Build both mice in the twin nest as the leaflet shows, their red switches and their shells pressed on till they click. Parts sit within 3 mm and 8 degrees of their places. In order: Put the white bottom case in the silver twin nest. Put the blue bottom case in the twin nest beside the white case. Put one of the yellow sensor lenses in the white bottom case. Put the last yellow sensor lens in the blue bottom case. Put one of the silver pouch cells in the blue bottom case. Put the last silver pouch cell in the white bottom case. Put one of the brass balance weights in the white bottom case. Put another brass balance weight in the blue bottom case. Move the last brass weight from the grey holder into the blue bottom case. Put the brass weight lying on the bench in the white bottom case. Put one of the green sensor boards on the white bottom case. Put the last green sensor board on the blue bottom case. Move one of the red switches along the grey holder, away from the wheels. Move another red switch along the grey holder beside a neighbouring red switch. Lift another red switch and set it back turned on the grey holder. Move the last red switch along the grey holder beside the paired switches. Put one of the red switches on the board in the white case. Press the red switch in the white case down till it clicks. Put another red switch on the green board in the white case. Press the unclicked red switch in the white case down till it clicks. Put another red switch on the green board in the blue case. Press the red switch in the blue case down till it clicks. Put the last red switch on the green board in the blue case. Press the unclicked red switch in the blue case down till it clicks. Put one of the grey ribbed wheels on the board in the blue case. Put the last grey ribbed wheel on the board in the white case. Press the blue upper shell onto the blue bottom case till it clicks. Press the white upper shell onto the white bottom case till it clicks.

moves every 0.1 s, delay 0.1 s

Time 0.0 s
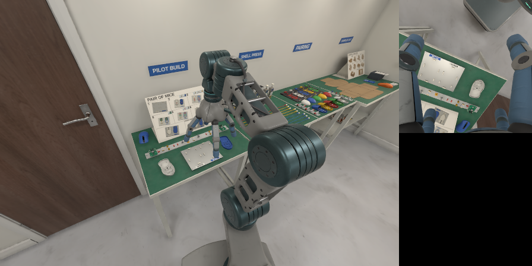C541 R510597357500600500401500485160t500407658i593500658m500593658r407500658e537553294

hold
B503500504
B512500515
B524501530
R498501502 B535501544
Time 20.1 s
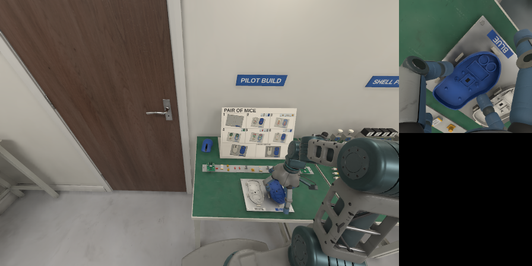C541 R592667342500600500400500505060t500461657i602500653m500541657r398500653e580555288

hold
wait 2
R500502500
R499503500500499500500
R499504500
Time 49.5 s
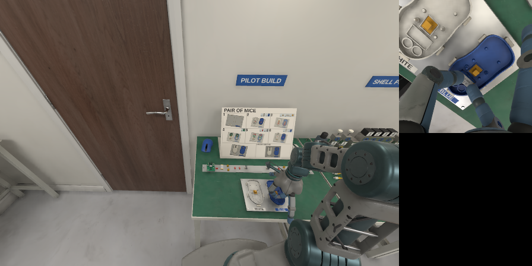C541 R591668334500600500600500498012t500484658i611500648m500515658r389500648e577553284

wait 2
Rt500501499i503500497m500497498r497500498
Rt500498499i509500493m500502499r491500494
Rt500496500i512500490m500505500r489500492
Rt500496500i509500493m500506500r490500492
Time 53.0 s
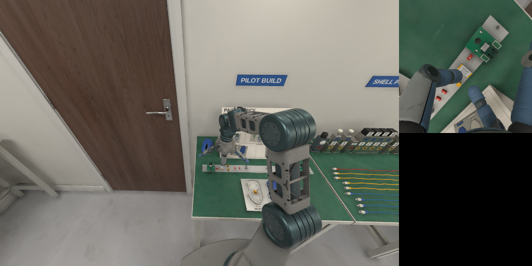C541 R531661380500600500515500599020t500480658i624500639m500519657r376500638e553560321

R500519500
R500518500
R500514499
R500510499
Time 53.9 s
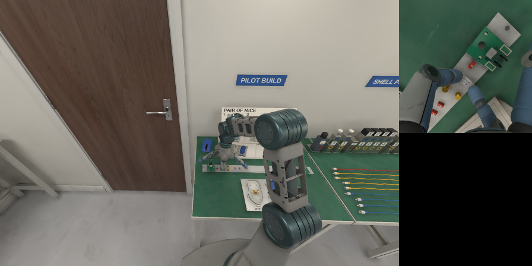C541 R531670380500600500515500599020t500480658i624500639m500519657r376500638e551563325

Rt500505500m500495500
Rt500505500m500495500
Rt500502499m500497499
Rt500503498i498500502m500495497r503500503
Ri496500504r505500504
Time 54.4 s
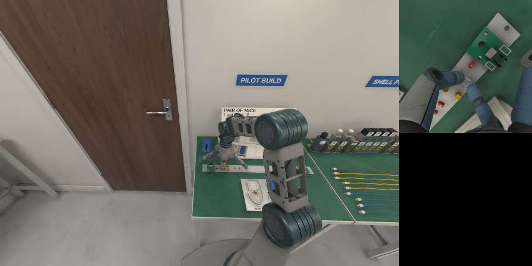C541 R531670380500600500515500599012t500485659i624500639m500516659r376500638e551563325

R500501500i495500504r505500505
Ri496500503r505500504
Ri497500503r506500504
Ri494500504r504500503
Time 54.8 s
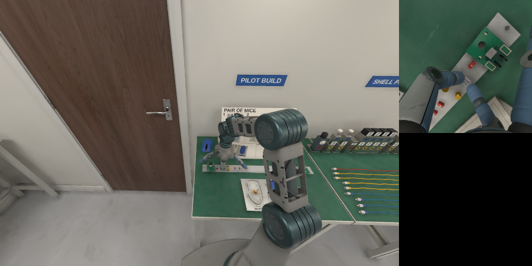C541 R531670380500600500515500599012t500485658i619500643m500516658r381500643e551563325

R500494500i494500504r505500503
R501482500i497500502r504500503
R504472496500504500500i497500502
R510470487500512500500
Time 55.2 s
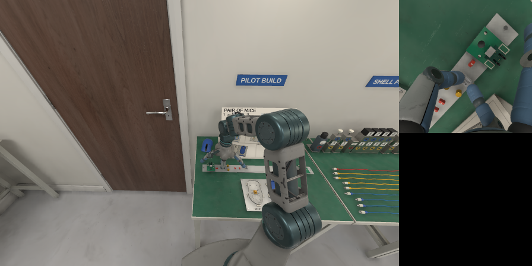C541 R531667379500600500515500599012t500485658i613500647m500516658r387500647e552562323

R519476476500522500500
R529485465500532500500
R534493458499539500500
R536498455499542500500
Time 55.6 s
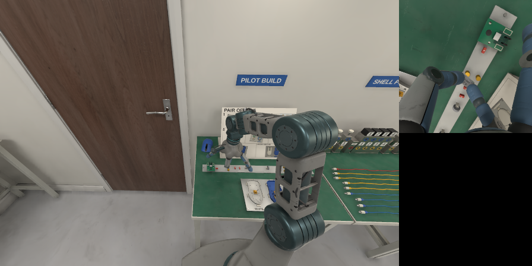C541 R539657370500600501544499590012t500485658i612500648m500516658r389500648e559556310

R536500455499543500500
R536500455499543500500
R535501457499541500500e520497459
R532503461499537500500
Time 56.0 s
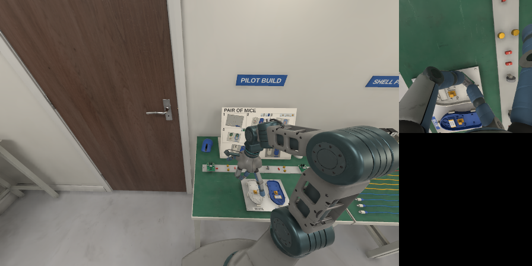C541 R554656351500600501589500546012t500485658i611500648m500516658r389500648e567552291

R526507468499530500500
R517513477499522500500
R510518487499513499500e505501499
R505520494500505499500
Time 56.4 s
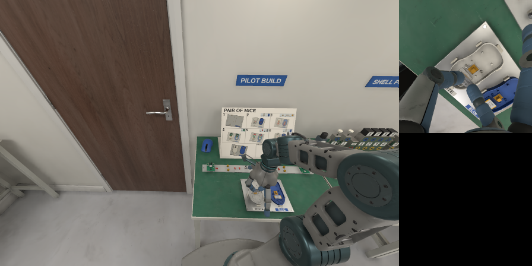C541 R565660337500600500600500501012t500485658i611500648m500516658r389500648e573552279

R501516498500501500500
hold
R500501500
hold
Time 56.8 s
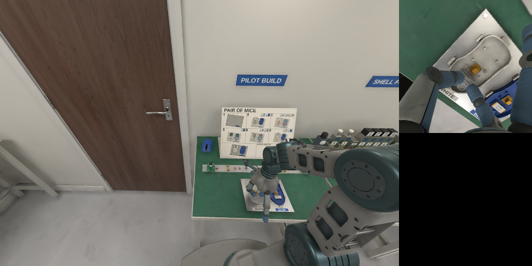C541 R566666335500600500600500496012t500485658i611500648m500516658r389500648e573552282

hold
hold
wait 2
R500501501
R500502501
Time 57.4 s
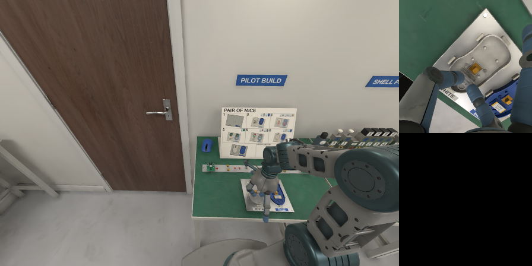C541 R566666335500600500600500497012t500485658i611500648m500516658r389500648e573552282

R500502501
R500502500
R500502500
R499503500
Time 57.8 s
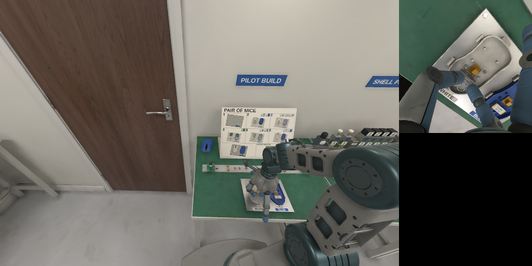C541 R566667335500600500600500497012t500485658i611500648m500516658r389500648e573552283

R500503500
R500502500
R500502500
hold
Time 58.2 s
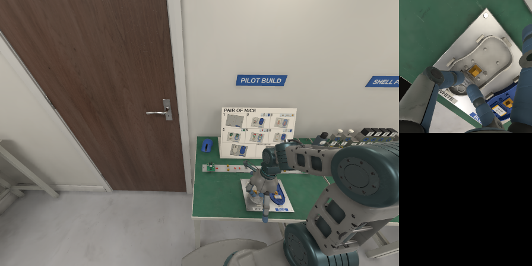C541 R566668336500600500600500497012t500485658i611500648m500516658r389500648e573553284

hold
R500500500
hold
hold
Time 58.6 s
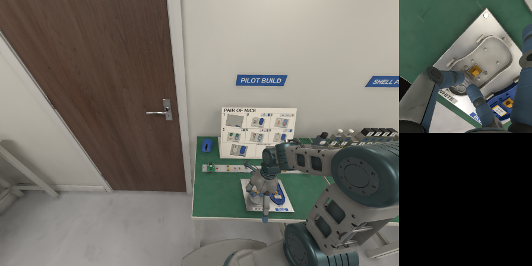C541 R566668335500600500600500497012t500485658i611500648m500516658r389500648e573553284

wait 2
Rt500502499i502500499m500496498r498500498
Rt500498499i508500494m500500499r492500494
Rt500496500i511500491m500504500r489500491
Rt500495500i510500492m500505500r491500493
Rr493500495
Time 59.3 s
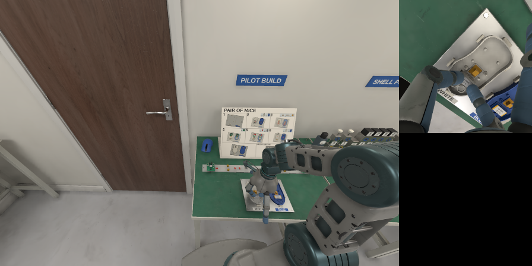C541 R566668335500600500600500497014t500483657i618500643m500516657r382500643e573553284

hold
Ri501500499
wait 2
R500498500
R500497500t500505500m500495500
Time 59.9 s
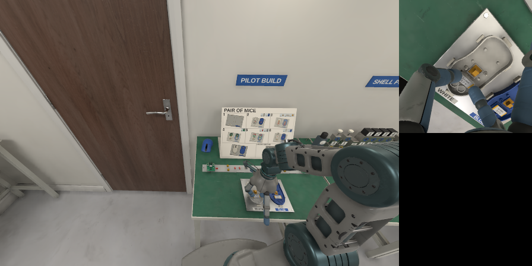C541 R566668335500600500600500497022t500479657i624500638m500521658r376500638e573553284

R500496499
R500496499t500505500m500495500
Rt500505500m500495500
Rt500505500m500495500
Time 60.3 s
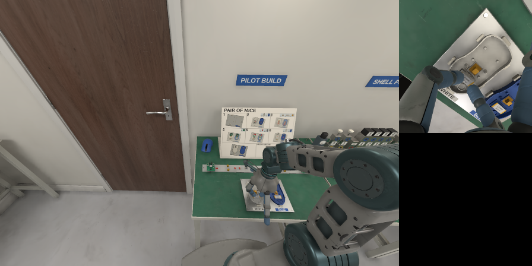C541 R566666335500600500600500497013t500484658i624500638m500516658r376500638e573552282

Rt500505500m500495500
Rt500505500m500495500
Rt500505500m500495500
R500502500t500501499m500498499
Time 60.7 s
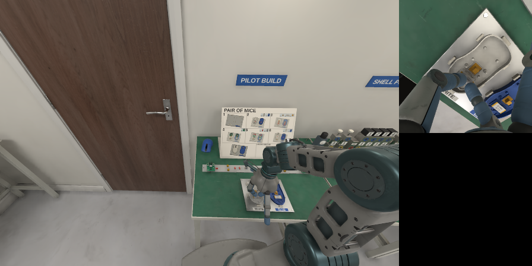C541 R566666335500600500600500497002t500490658i624500638m500511658r376500638e573552282

R500504500t500504498i498500502m500494497r502500502
R500505500t500505498i496500504m500493497r504500504
R500504500i494500505r506500505e502503501
R500503499i495500504r505500504
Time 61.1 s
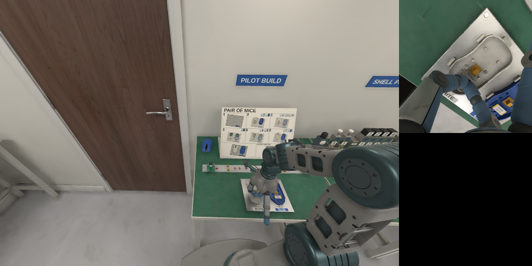C541 R566667335500600500600500497000t500493657i622500640m500508657r377500639e573552283

Ri496500504r504500504
R500503500i494500504r506500505
Ri494500504r506500504
Ri496500503m500494497r502500501
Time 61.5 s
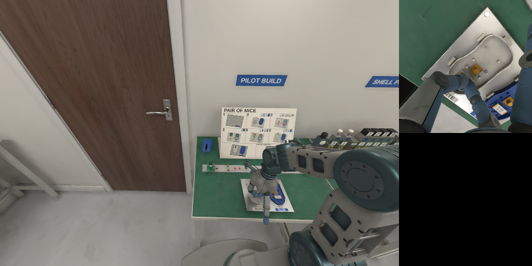C541 R566667335500600500600500497000t500493657i616500645m500508657r383500645e574553283

Ri496500503
Rr503500502
R500501500r505500503
R500498500r504500503
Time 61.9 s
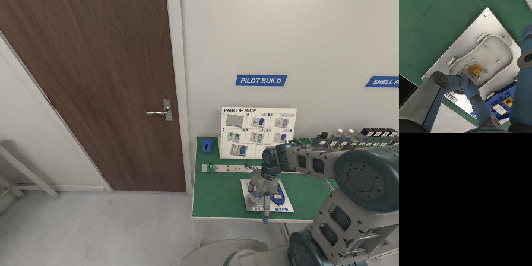C541 R566667335500600500600500497000t500493657i611500649m500508657r386500646e574553283

R500496501t500500499i503500498m500498498r498500499
R500494501t500494499i509500493m500505499r491500493
R500496501t500489500i512500491m500510500r487500490
Ri511500491r489500491
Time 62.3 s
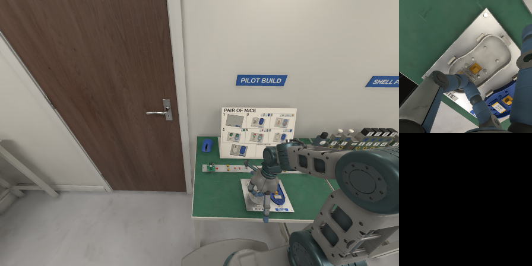C541 R566666335500600500600500497000t500492657i611500648m500508657r388500648e574553281

hold
hold
hold
hold
hold
